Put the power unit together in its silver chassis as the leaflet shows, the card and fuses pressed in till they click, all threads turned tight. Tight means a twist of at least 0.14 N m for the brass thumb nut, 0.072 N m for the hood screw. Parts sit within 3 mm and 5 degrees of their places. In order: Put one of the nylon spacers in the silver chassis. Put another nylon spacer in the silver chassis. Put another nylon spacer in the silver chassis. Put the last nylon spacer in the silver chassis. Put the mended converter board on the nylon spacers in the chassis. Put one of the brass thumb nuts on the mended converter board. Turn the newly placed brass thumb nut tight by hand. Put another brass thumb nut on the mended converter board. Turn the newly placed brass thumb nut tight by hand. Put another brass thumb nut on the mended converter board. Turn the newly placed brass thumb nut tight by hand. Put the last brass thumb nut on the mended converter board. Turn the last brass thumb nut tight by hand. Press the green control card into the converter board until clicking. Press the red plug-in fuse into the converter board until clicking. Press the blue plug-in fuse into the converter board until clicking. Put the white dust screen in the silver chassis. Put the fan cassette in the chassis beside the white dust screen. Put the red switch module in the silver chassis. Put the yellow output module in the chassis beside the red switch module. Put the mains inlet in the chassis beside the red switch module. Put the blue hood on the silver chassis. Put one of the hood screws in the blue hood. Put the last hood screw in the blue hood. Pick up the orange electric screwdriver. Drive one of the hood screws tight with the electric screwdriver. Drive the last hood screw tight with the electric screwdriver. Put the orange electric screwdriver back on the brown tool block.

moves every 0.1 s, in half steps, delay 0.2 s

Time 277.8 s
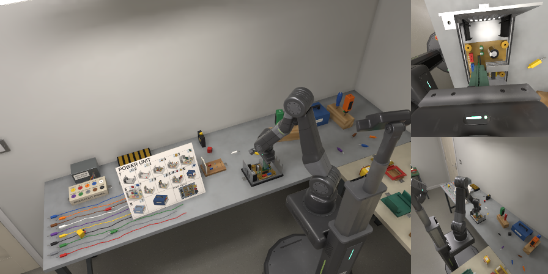C541 R556845569501600500466501594000e580704533

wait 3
R500502498500500502500
R500504496502500504500
R502504498
R502504498
R502504500
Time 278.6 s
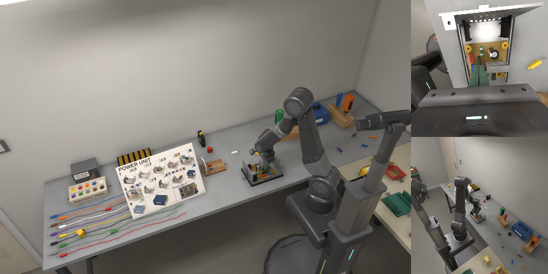C541 R556845569499600500466499594000e579705533

R502504498
R502504500
hold
hold
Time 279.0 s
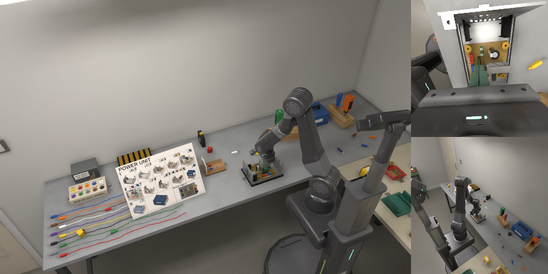C541 R556846569499600500466499594000e579705533

hold
R500506498
R500510498
R502516500
R502518500
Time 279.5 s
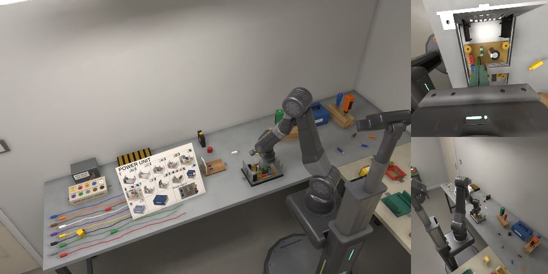C541 R556847569499600500466499594000e578705534

R502520500
R502520500
R502522500
hold
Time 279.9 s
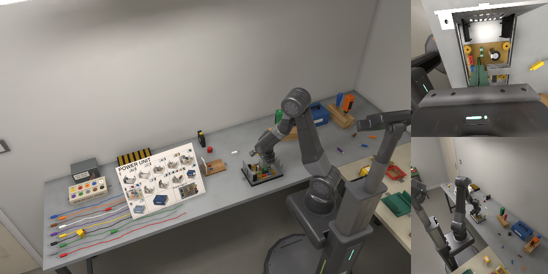C541 R556848569499600501466499594000e577706535

hold
R502514498
R502508498
R502502500
R502498500
hold
